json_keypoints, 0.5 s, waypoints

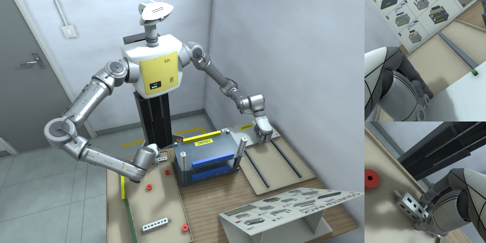R 439 -208 25, 8 28 -96, -97 26 0, 14, tips 16 39 136, 27 70 136, 8 69 138, -11 43 72. L 634 338 32, 20 -5 -98, -95 24 -21, 0, tips 22 -47 87, 19 -52 134, 7 -47 81, -11 -43 72. Base. Camera 1001 -354 871, -62 34 -71, 50 87 -2
{"right": {"points": [429.9, -241.7, 139.5, 455.7, -212.1, 24.8, 422.5, -203.1, 24.8], "thumb": [16.4, 38.6, 136.1], "index": [27.0, 69.7, 136.5], "middle": [7.7, 68.7, 138.4], "ring": [-10.8, 43.5, 71.8]}, "left": {"points": [609.8, 343.5, 149.6, 624.5, 340.4, 30.1, 643.5, 335.6, 34.2], "thumb": [22.4, -47.4, 86.8], "index": [18.5, -51.7, 134.5], "middle": [6.7, -46.8, 80.6], "ring": [-11.1, -43.1, 71.6]}, "base": [0.0, 0.0, 0.000]}

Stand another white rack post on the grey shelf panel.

{"right": {"points": [429.6, -241.4, 136.5, 448.7, -210.2, 21.8, 428.9, -204.8, 21.8], "thumb": [22.3, 65.8, 126.2], "index": [26.2, 64.1, 135.1], "middle": [6.8, 55.7, 134.0], "ring": [-11.5, 43.5, 71.3]}, "left": {"points": [610.0, 343.2, 148.7, 624.7, 339.8, 29.2, 643.6, 335.0, 33.4], "thumb": [22.2, -47.6, 86.8], "index": [18.4, -52.3, 134.7], "middle": [6.7, -46.8, 80.5], "ring": [-11.1, -43.1, 71.5]}}
